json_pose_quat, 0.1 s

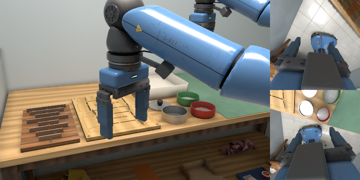R 602 -211 264, 0 0 -100, 0 -100 0, 94. L 501 274 190, 0 0 -100, 0 -100 0, 94. Base. Camera 158 621 446, 63 -69 -35, -74 -68 1
{"right": {"position": [0.602, -0.211, 0.264], "rotation": [0.000, 1.000, 0.000, 0.000], "gripper": 0.094}, "left": {"position": [0.501, 0.274, 0.190], "rotation": [0.000, 1.000, 0.000, 0.000], "gripper": 0.094}, "base": [0.000, 0.000, 0.000]}

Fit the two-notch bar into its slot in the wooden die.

{"left": {"position": [0.501, 0.273, 0.190]}, "base": [0.029, 0.016, -0.046]}
